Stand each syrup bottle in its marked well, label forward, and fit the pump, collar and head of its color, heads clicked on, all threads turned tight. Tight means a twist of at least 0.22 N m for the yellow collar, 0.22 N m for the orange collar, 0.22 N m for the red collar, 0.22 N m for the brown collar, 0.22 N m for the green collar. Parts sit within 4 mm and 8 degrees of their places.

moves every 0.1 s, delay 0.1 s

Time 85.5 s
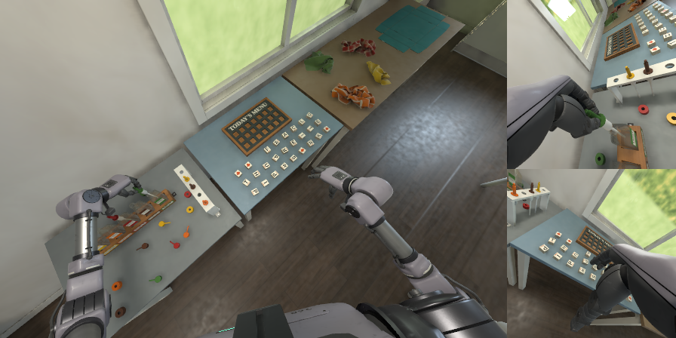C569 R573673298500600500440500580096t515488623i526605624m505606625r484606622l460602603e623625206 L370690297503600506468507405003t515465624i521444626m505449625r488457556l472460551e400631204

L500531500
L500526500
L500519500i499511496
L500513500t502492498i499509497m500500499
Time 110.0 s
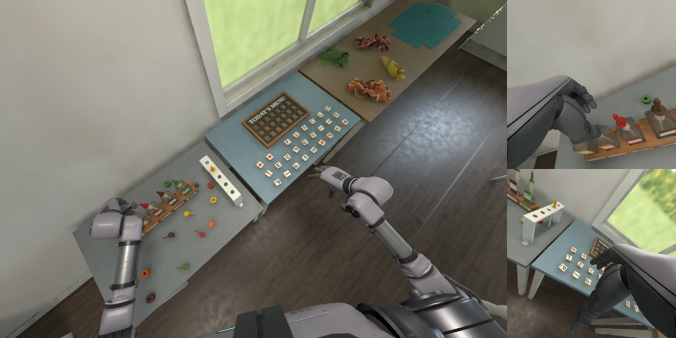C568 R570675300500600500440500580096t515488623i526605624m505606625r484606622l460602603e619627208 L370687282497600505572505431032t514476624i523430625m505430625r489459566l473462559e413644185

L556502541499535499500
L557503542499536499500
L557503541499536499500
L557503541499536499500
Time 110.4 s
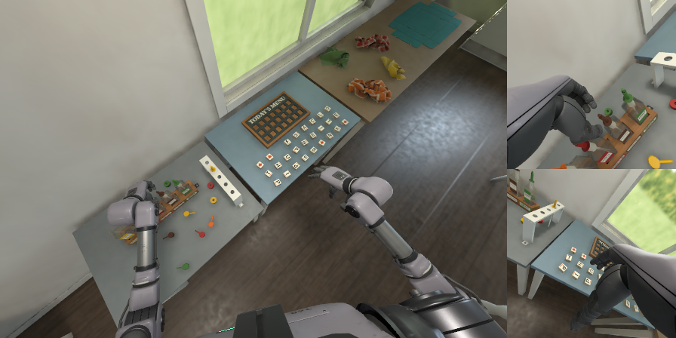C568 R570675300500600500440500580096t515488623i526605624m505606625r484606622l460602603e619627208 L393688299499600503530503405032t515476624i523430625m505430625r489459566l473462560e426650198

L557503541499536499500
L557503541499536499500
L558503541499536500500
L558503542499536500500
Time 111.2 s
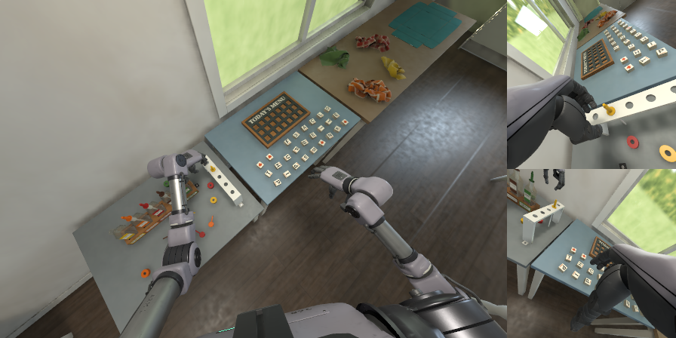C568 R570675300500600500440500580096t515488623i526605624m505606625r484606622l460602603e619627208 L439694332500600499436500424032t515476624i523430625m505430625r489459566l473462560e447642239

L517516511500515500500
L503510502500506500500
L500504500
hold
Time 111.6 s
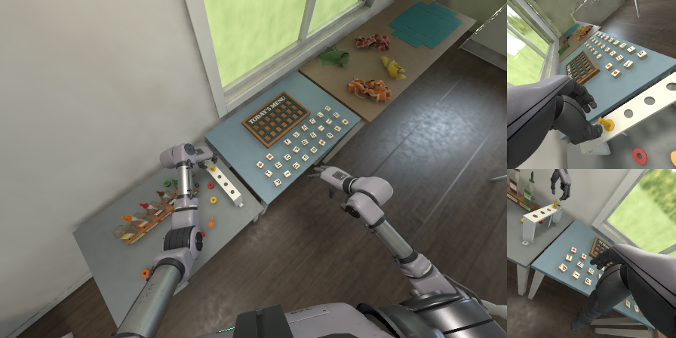C568 R570675300500600500440500580096t515488623i526605624m505606625r484606622l460602603e619627208 L444698335500600499425500434032t515476624i523430625m505430625r489459566l473462560e447638245

hold
hold
hold
L500506500t500498500i500504500m500503500
L500512500t500496500i499505500m500505500
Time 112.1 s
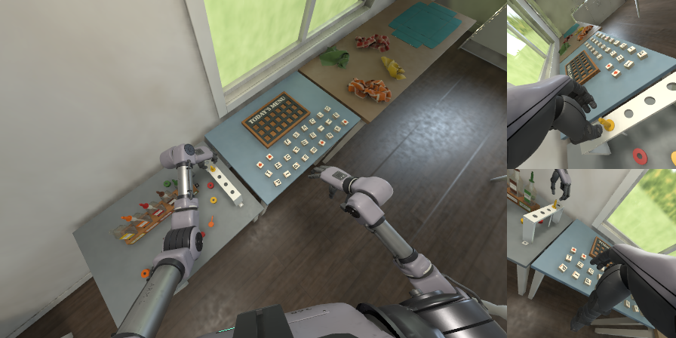C568 R570675300500600500440500580096t515488623i526605624m505606625r484606622l460602603e619627208 L444698334500600500426500433032t515476624i523430625m505430625r489459566l473462560e447638245

L500516500i499506500m500505500
L500517500t500497501i499506500m500505500
L500518500t500497501i499506500m500505500
L500518500501500500500t500496500i499506500m500505500
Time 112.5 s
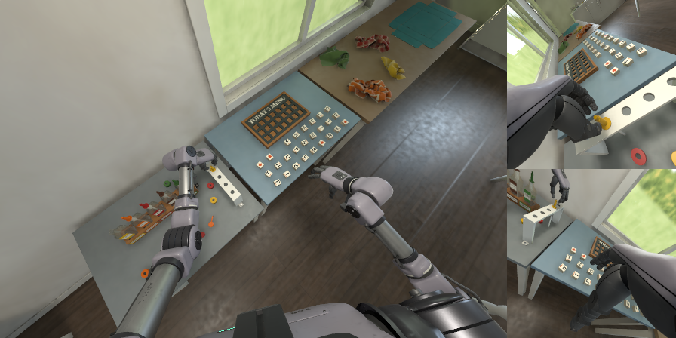C568 R570675300500600500440500580096t515488623i526605624m505606625r484606622l460602603e619627208 L444705334500600499426500433021t515472624i522437626m505436625r489459566l473462560e446637247

L500515500t500494500i499506500m500505500
L500511500t500494500i499506500m500505500
L500506500t500495500i499506500m500505500
Lm500505500
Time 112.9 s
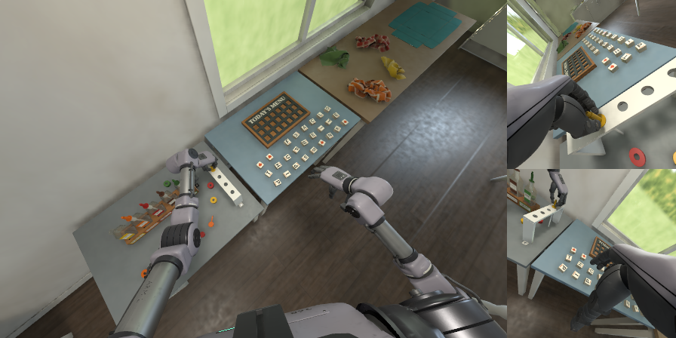C568 R570675300500600500440500580096t515488623i526605624m505606625r484606622l460602603e619627208 L444710334500600500425500433009t515467625i521444626m505442625r489459566l473462560e446636248

Lt500499499i500501499m500505500
Lt501496499i500505499m500501500
Lt501491497i499507497m500502498r500500499l500500499
L499499500t501487496i499509497m500503497r500500497l500500497
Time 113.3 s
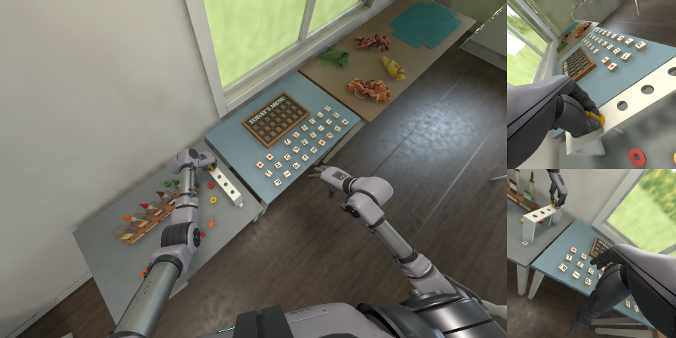C568 R570675300500600500440500580096t515488623i526605624m505606625r484606622l460602603e619627208 L444711334500600500426500433006t515466625i521445627m505446626r489459566l473462560e446636248

L499493500
L499484500r500500497l500500498
L500467500t502489497i499509497r500500497l500500498
L500450500t503489497l500500498
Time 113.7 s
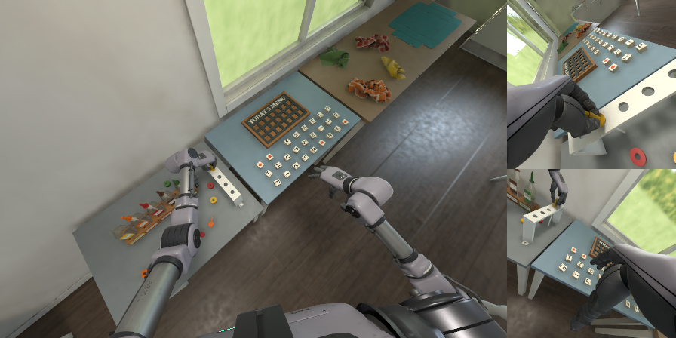C568 R570675300500600500440500580096t515488623i526605624m505606625r484606622l460602603e619627208 L444706334500600500426500433004t514465624i521445626m505446625r489459562l473462557e447637246

L500438501t503488497r500500497l500500498
L500433501t503487496i499510496m500504498l500499498
L501434501t503485495m500505498r500499497l500499498
L500438499499499500500i499511496l500499498
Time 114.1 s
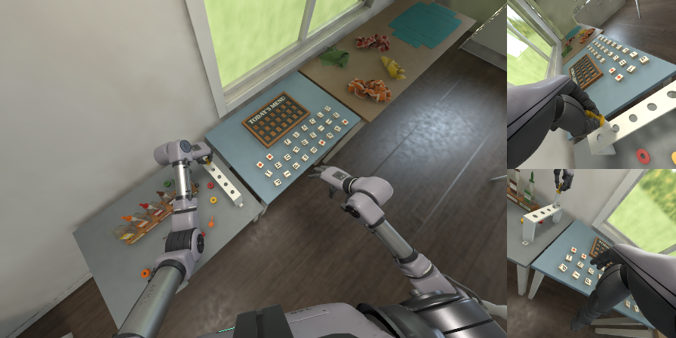C568 R570675300500600500440500580096t515488623i526605624m505606625r484606622l460602603e619627208 L444681335500600501426500433004t514465624i521446626m505446624r488459559l473462554e449638245

L495441493499489499500t503485495r500499498l500499498
L487449485499478499500r500499498
L475463469500469499500l500499499
L464476456500465500500
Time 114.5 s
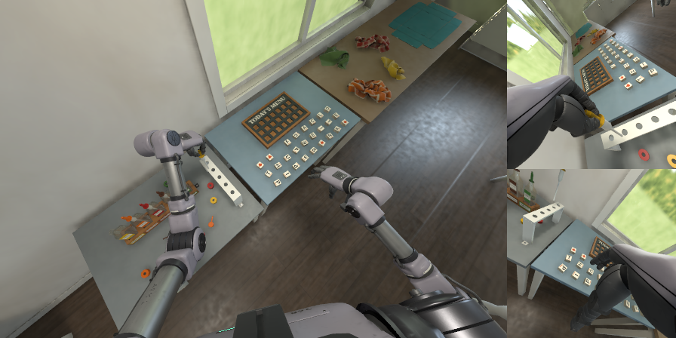C568 R570675300500600500440500580096t515488623i526605624m505606625r484606622l460602603e620627208 L440658330500600501441501420004t514464624i521445626m505446625r488458556l472460552e450641241

L457491447500464500500
L455499446500463500500
L453504445500463500500
L452505446500463500500
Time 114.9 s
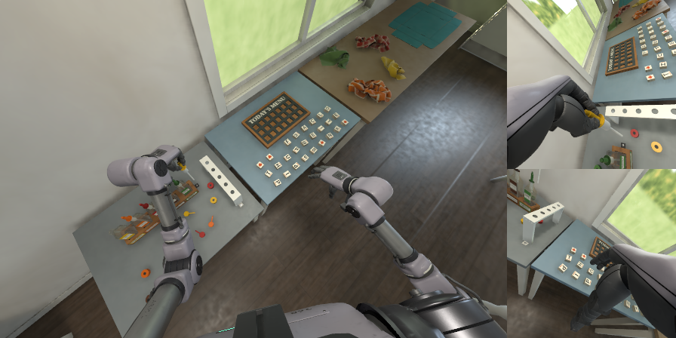C568 R570675300500600500440500580096t515488623i526605624m505606625r484606622l460602603e620627208 L423654310500600502488502401004t514464624i521445626m505446625r488458556l472460551e443650219

L449506448500463500500
L448506451500463500500
L445505455500463500500
L444504459500463500500
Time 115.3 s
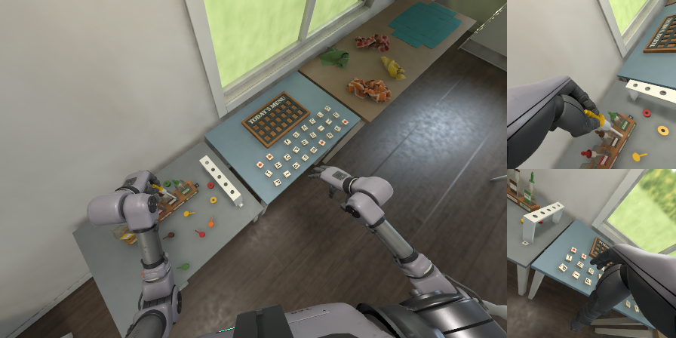C568 R570675300500600500440500580096t515488623i526605624m505606625r484606622l460602603e620627208 L402656289500600502539502408004t514464624i521445626m505446625r488458556l472460551e425649195

L441504461500463501500t503487496i499510496m500503498r500499500
L439505464500463501500t503486496i499511496m500504498
L437505468500463501500t503485495
L436504471500463501500
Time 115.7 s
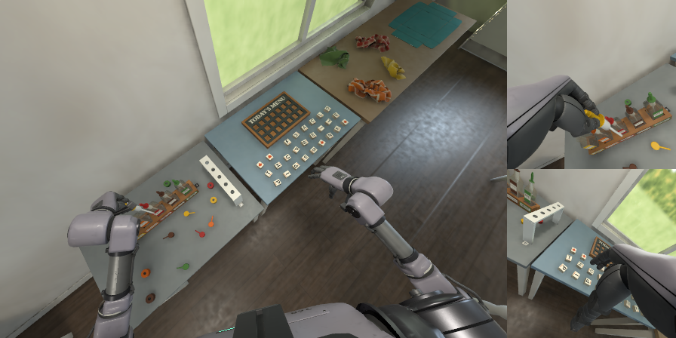C568 R570675300500600500440500580096t515488623i526605624m505606625r484606622l460602603e620627208 L378658273498600502580502440004t514464624i521445626m505446624r488457556l472460551e399634178

L435504473500463501500
L435504474500463501500
L436504475500464501500
L438504476500465501500
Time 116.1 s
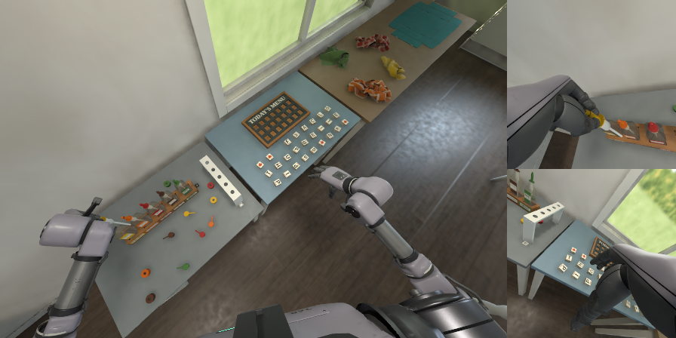C568 R570675300500600500440500580096t515488623i526605624m505606625r484606622l460602603e620627208 L351660262497600500599503488004t514464624i521445626m505446625r488457556l472460551e383617176

L455502483500475500500
L474501490500485500500
L489501495500493501500
Lt503490497i499510496m500502499l500500499
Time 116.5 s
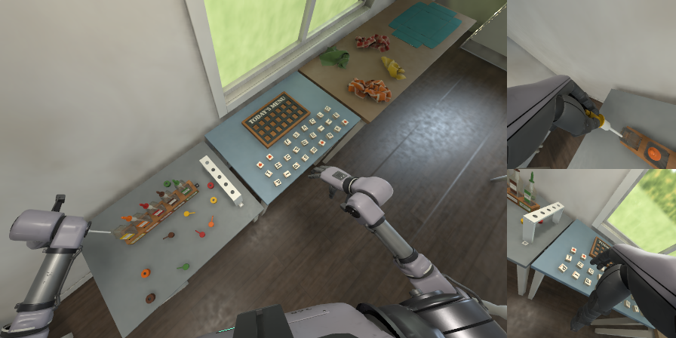C568 R570675300500600500440500580096t515488623i526605624m505606625r484606622l460602603e620627208 L335661256497600500598503519004t514464624i521445626m505446625r488457556l472460551e380614180

hold
L501500500500500500500
hold
L500500500
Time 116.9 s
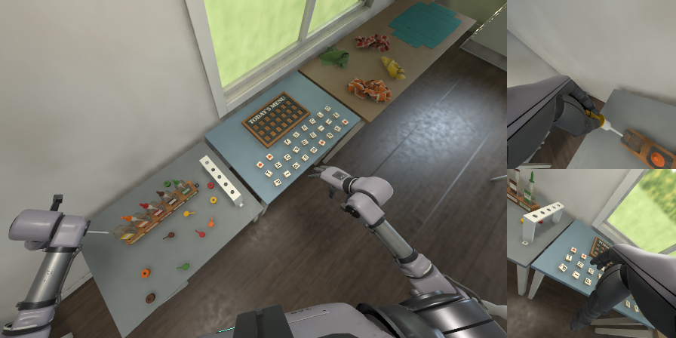C568 R570675300500600500440500580096t515488623i526605624m505606625r484606622l460602603e619627208 L335661255496600499598504520004t515465624i521446626m505446625r488457556l472460550e380614180

L500501501
L500504501501500500500
L500508500502500499500
L500514500
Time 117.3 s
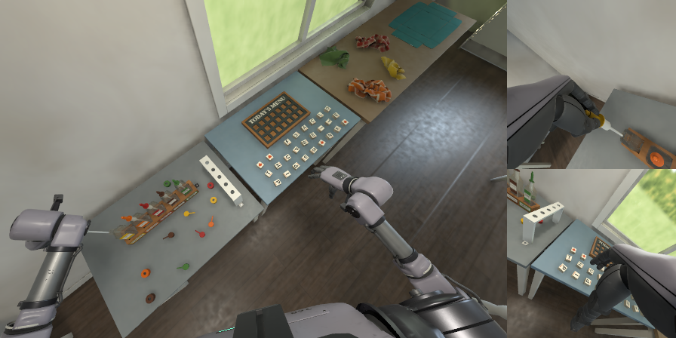C568 R570675300500600500440500580096t515488623i526605624m505606625r484606622l460602603e619627208 L335662256496600500598504520004t515465624i521446626m505446625r488457556l472460550e380615179

L499519500t503488496
L501526500
L500530500
L500536500i499511496
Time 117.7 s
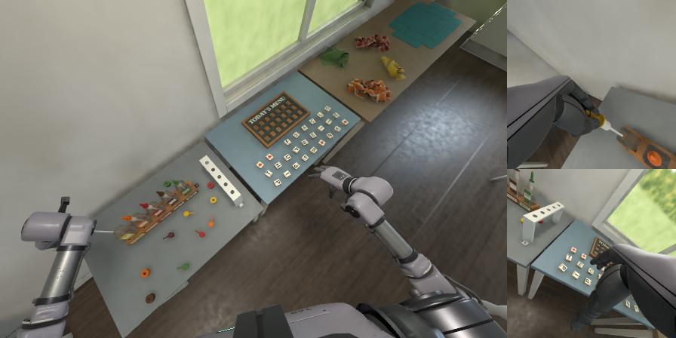C568 R569675300500600500440500580096t515488623i526605624m505606625r484606622l460602603e619627208 L334671256497600501598502520004t515464624i521445626m505446625r488457556l472460550e387624181

L500538500t503487496m500503499
L500541500
L501540500t503485495i499512495m500504498
L500539500
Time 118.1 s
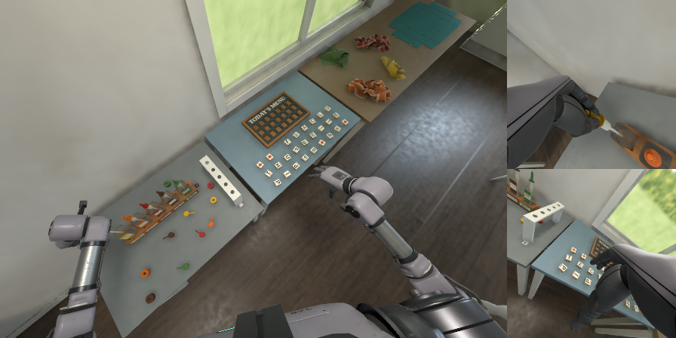C568 R570675300500600500440500580096t515488623i526605624m505606625r484606622l460602603e619627208 L334687256498600501598502520004t515464624i521445626m505446625r488457556l472460550e396634186

L500537499
L500530500m500503499
L500525500
L500518500
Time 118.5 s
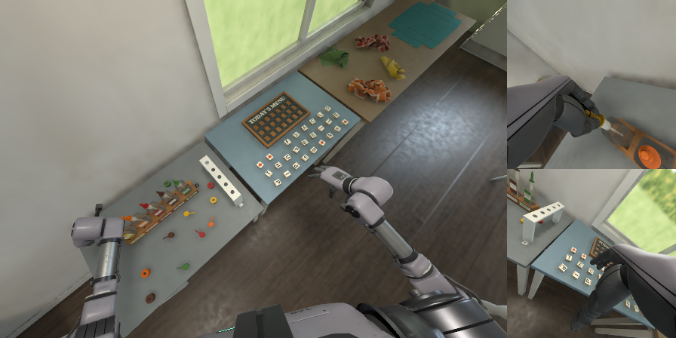C568 R570675300500600500440500580096t515488623i526605624m505606625r484606622l460602603e619627208 L334701256497600501598502520004t514464624i521446626m505446625r488457556l472460550e402639191

L500512500
L500506500
hold
hold
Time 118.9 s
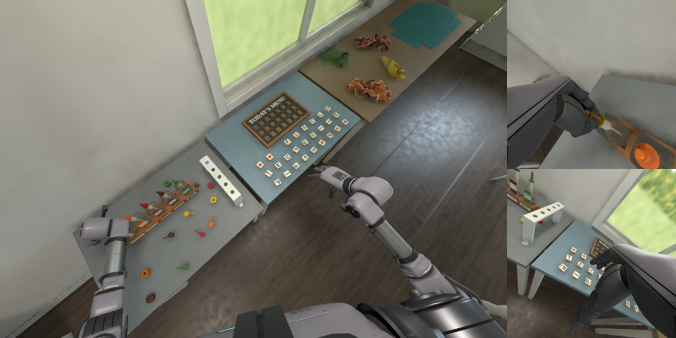C568 R570675300500600500440500580096t515488623i526605624m505606625r484606622l460602603e619627208 L334705256497600501598503520004t514464624i521446626m505446625r488457556l472460550e404640192

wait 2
Lt501492498i499506498m500502499
L500500500500499500500t500499500i500501500m500501500
Lt500501500i500499500m500499500
L500500500500501500500
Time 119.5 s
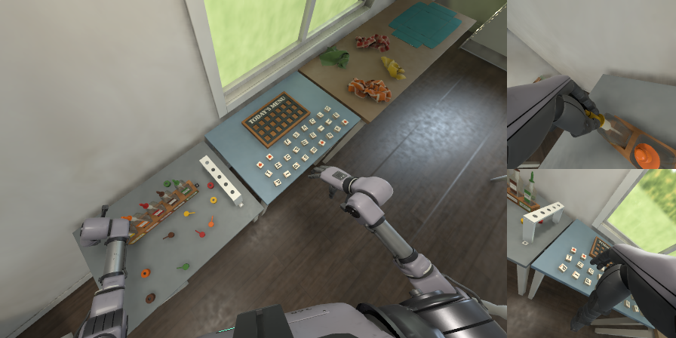C568 R570675300500600500440500580096t515488623i526605624m505606625r484606622l460602603e619627208 L334705256497600501598503521006t514466625i521444626m505446625r488457556l472460550e404640192

Lt500501500i500499500m500498500
L500498500m500498500
L500493500t500505500i500495500m500494500
L500486500t501507500i501489499m500491500r500502504l500501504
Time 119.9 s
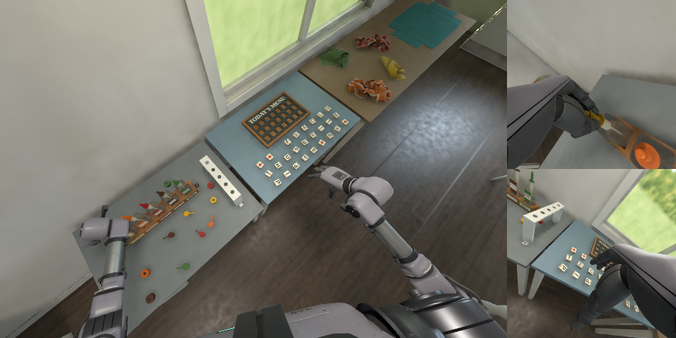C568 R570675300500600500440500580096t515488623i526605624m505606625r484606622l460602603e619627208 L334704256497600501598503520010t514468625i521443626m505443625r488457556l472460550e403639191

L500473500t501510500i501488499m500489500r500501505l501503505
L504463501500502500500t501510499i501488499m500488500r500501505l501502506
L520469502500511500500t500511500i501490500m500489501r500501505l500501505
L540485504500520499500t500511500i501490500m500489500r500501505l500500504
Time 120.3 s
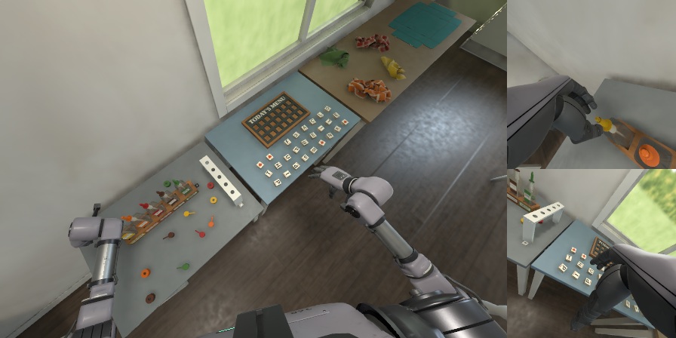C568 R569675300500600500440500580096t515488623i526605624m505606625r484606622l460602603e620627208 L337692256496600502599503514037t515480624i523428625m505428625r488459562l473463557e399635184

L556503505500526499500t500511500i501490500m500489500r500501504
L561514507500528499500i501492500m500492500
L563520507500529499500m500495500
L563522508500529499500t500501500
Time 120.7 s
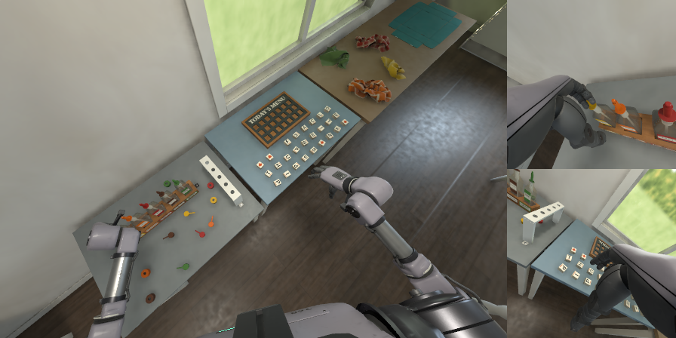C568 R570675300500600500440500580096t515488623i526605624m505606625r484606622l460602603e619627208 L361695259498600502597502476058t515490624i524417625m505417625r489460566l473462559e410640173

L562523510500529499500
L562523514500530499500t500499500
L560523518500529499500
L559523522500529499500
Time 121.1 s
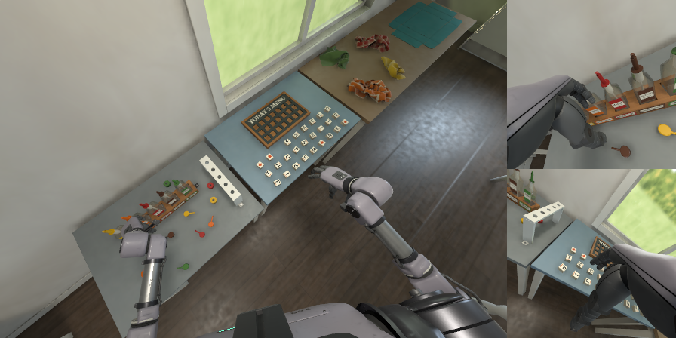C568 R570675300500600500440500580096t515488623i526605624m505606625r484606622l460602603e619627208 L386704264499600502580501440059t515490624i524417625m505417625r489460566l473462559e430647170

L558523527500529500500
L556523530500530500500
L553523534500530499500
L552523538500530499500
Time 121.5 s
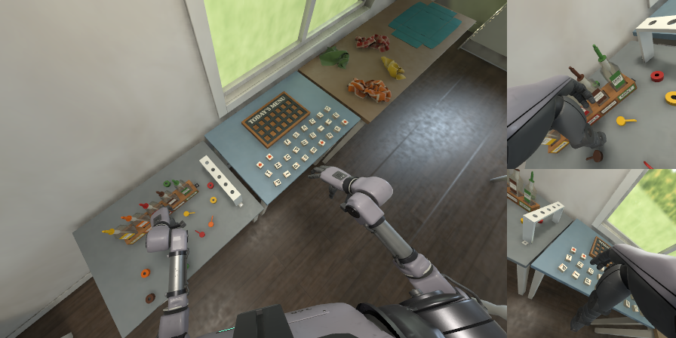C568 R570675300500600500440500580096t515488623i526605624m505606625r484606622l460602603e619627208 L408713275500600501549501413058t515490624i524417625m505417625r489460566l473462559e448651178

L551523541500530499500
L549524540500529499500
L546528539500529500500
L543535537500530500500
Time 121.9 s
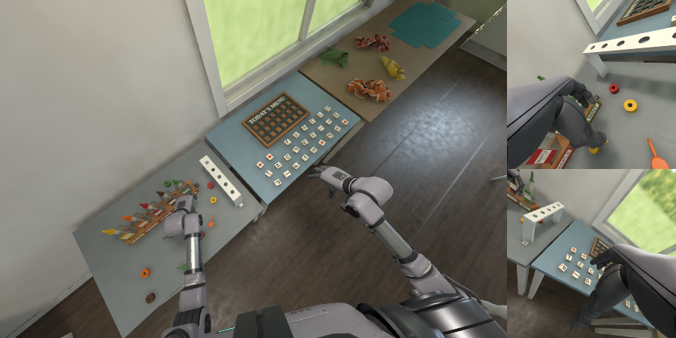C568 R570675300500600500440500580096t515488623i526605624m505606625r484606622l460602603e619627208 L428724291500600500510500400058t515490624i524417625m505417625r489460566l473462559e456653194

L535545530500529499500
L524550521500527499500
L513542512500521500500
L505526505500513500500
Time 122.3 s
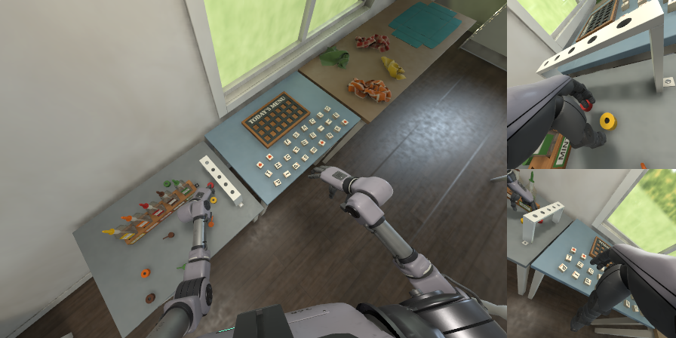C568 R570675300500600500440500580096t515488623i526605624m505606625r484606622l460602603e619627208 L439741300500600500473500404058t515490624i524417625m505416625r489460566l473462559e453651213

L501512500
hold
hold
hold
L501506501t500496500i500503500m500503500
